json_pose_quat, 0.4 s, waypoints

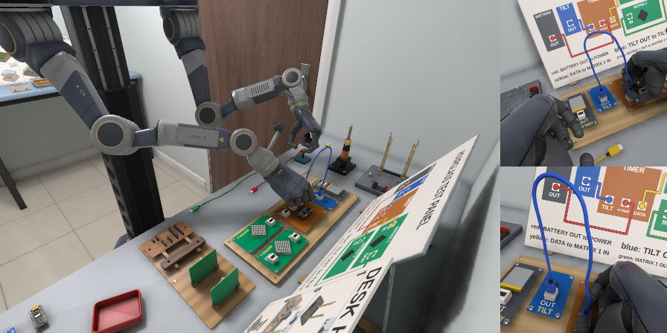R 636 165 32, 11 48 -87, 99 -11 7, 0, tips 17 35 106, 19 53 108, 6 45 63, -10 44 56, -22 42 50. L 535 287 94, 0 -39 -92, -100 1 -1, 10, tips 18 -29 106, 18 -65 108, 7 -43 74, -10 -40 66, -21 -39 60. Base. Camera 913 -362 491, -57 63 -53, 74 68 1
{"right": {"position": [0.636, 0.165, 0.032], "rotation": [0.144, -0.714, -0.652, -0.209], "gripper": 0.000, "thumb": [0.017, 0.035, 0.106], "index": [0.019, 0.053, 0.108], "middle": [0.006, 0.045, 0.063], "ring": [-0.010, 0.044, 0.056], "little": [-0.022, 0.042, 0.050]}, "left": {"position": [0.535, 0.287, 0.094], "rotation": [0.139, 0.689, -0.697, 0.142], "gripper": 0.010, "thumb": [0.018, -0.029, 0.106], "index": [0.018, -0.065, 0.108], "middle": [0.007, -0.043, 0.074], "ring": [-0.010, -0.040, 0.066], "little": [-0.021, -0.039, 0.060]}, "base": [0.000, 0.000, 0.000]}

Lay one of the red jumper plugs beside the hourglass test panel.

{"right": {"position": [0.636, 0.165, 0.027], "rotation": [0.140, -0.723, -0.645, -0.205], "thumb": [0.019, 0.054, 0.096], "index": [0.024, 0.034, 0.092], "ring": [-0.010, 0.043, 0.056], "little": [-0.021, 0.041, 0.051]}, "left": {"position": [0.536, 0.287, 0.093], "gripper": 0.011, "thumb": [0.018, -0.028, 0.106], "middle": [0.007, -0.044, 0.074]}}
